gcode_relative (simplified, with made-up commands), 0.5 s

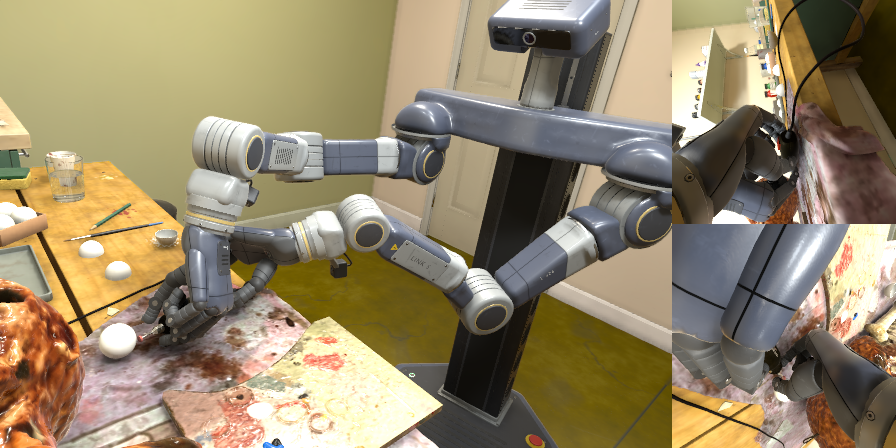R 727 -201 823, 56 -47 -68, -6 80 -60, 9, tips 15 30 124, 15 64 125, 6 43 74, -10 41 65, -21 39 59. L 639 -211 822, 85 -2 -52, -7 99 -15, 30, tips 14 -25 124, 20 -71 126, 4 -69 125, -12 -65 122, -28 -66 109. Camera 991 232 1175, -76 -53 -38, -60 79 10

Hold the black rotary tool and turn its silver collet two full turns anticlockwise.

T1 G91 G1 X-0.4 Y-0.3 Z0.1 A0.0 B0.0 C0.0 S2.7
T1 M100 (thumb) -0.1 5.2 0.0
T1 M100 (index) 0.2 -4.1 0.0
T2 G91 G1 X0.0 Y0.1 Z0.0 A0.0 B0.0 C0.0 S14.6
T2 M100 (thumb) 0.9 -1.8 -0.2
T2 M100 (index) -0.3 2.1 -0.5
